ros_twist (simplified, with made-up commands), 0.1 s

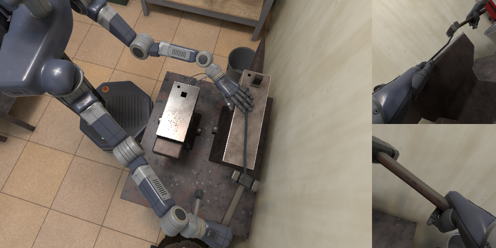R 588 -722 786, 41 -5 -91, 78 -49 38, 0, tips 12 49 116, 22 25 113, 6 38 68, -9 35 64, -21 37 64. L 685 -232 764, 36 -43 -82, -45 69 -56, 30, tips 56 -104 75, 27 -144 97, 4 -153 102, -18 -145 97, -40 -123 85. Camera 447 -604 1646, 3 32 -95, 100 -8 0

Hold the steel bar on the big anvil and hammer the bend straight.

right_twist: {linear: {x: 0.033, y: 0.060, z: 0.226}, angular: {x: 0.58, y: -0.38, z: 0.10}}
right_gripper: {position: 0.000}
right_thumb: {thumb_x: 0.000, thumb_y: 0.000, thumb_z: 0.000}
right_index: {index_x: 0.000, index_y: 0.000, index_z: 0.000}
right_middle: {middle_x: 0.000, middle_y: 0.000, middle_z: 0.000}
right_ring: {ring_x: 0.000, ring_y: 0.000, ring_z: 0.000}
right_little: {little_x: 0.000, little_y: 0.000, little_z: 0.000}
left_twist: {linear: {x: 0.004, y: 0.003, z: -0.003}, angular: {x: 0.00, y: 0.00, z: 0.01}}
left_gripper: {position: 0.015}
left_thumb: {thumb_x: 0.000, thumb_y: 0.000, thumb_z: 0.000}
left_index: {index_x: 0.000, index_y: 0.010, index_z: 0.008}
left_middle: {middle_x: 0.000, middle_y: 0.000, middle_z: 0.000}
left_ring: {ring_x: 0.000, ring_y: 0.000, ring_z: 0.000}
left_little: {little_x: 0.000, little_y: 0.000, little_z: 0.000}
